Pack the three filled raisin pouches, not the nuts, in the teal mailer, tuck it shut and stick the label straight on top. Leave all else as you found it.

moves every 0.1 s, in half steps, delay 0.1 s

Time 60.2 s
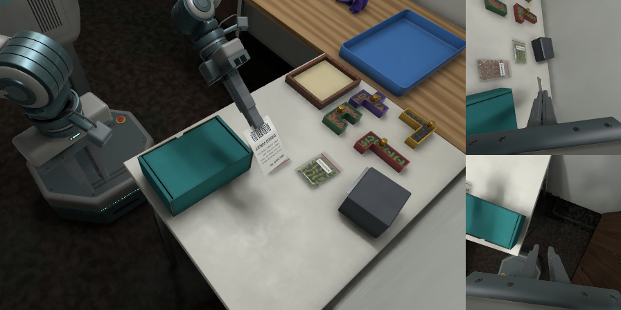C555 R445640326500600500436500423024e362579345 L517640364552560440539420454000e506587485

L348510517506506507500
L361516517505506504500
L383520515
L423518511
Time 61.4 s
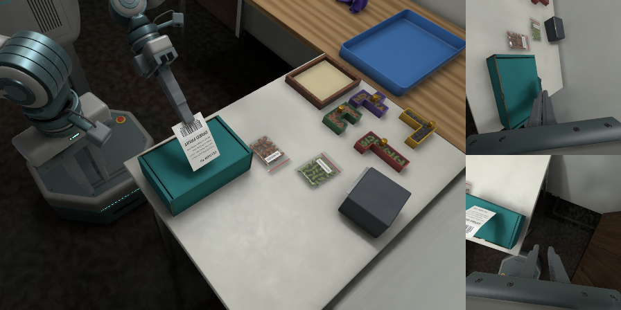C555 R445640326500600500436500423024e362579345 L486644368548564440539423450000e502582475

hold
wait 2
R532516523505504493500 L505520493500502500500
R570534546511510487500 L511540489500504500500
R606554570519516479500 L505550498
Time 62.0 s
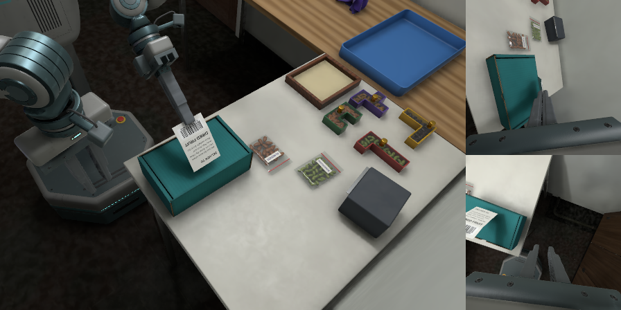C555 R450642329503600502434504425024e365581346 L486646367547564439539423449000e503585475

R622560579523520474500 L495544513
R628560585527522470500 L483538523500502500500
R625556586527524470500 L477536526e505518498
R614552582525522473500 L479542522e507522494
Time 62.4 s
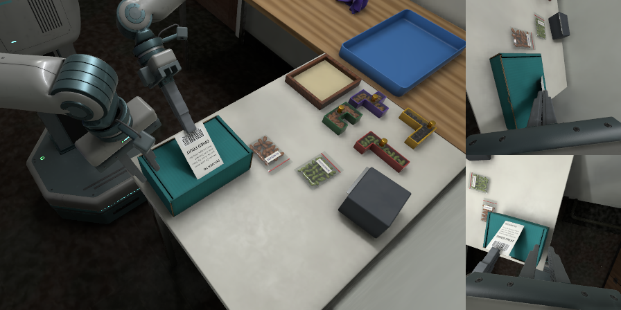C555 R472652342519597515428525435024e374591347 L485654369546564439538423449000e505589475

R606548575521516478500 L482548519e506526490
R599544572514510486500 L488550515
R593544570 L492542510
R578538564 L494528504
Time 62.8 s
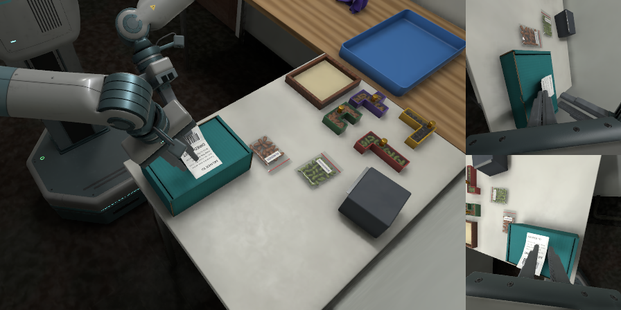C555 R490661355529593523426537444024e385600354 L483663372546564439538423449000e506593473

R559532548
R532530529
R513528511 L496498500
R499520502
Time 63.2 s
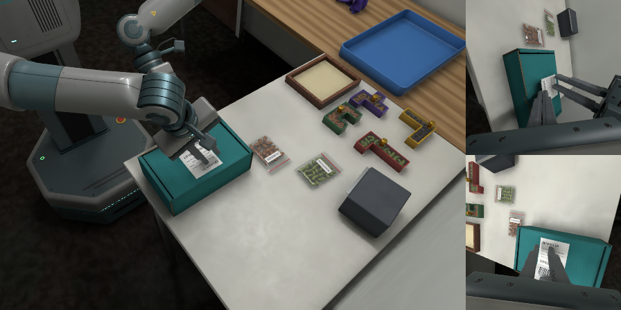C555 R498667361529593523426537444024e393604360 L483664372546564439538423449000e506595473

R497508501
R497494501
R494484504
R481482521
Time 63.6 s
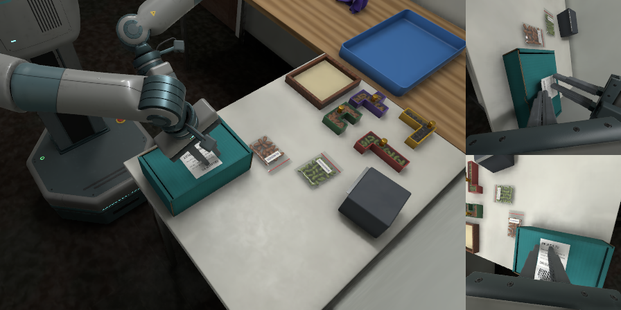C555 R498667361530593522426537444024e393604360 L483665372546564439539423449000e506595473

R466488538
R467504537e471482474
R479518522
R491520507
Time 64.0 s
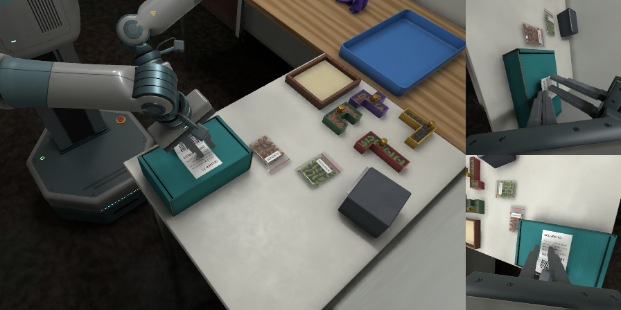C555 R494667366530593522426537444024e388600356 L483664372546564439538423449000e506595473

R497512503
hold
R497508501
hold
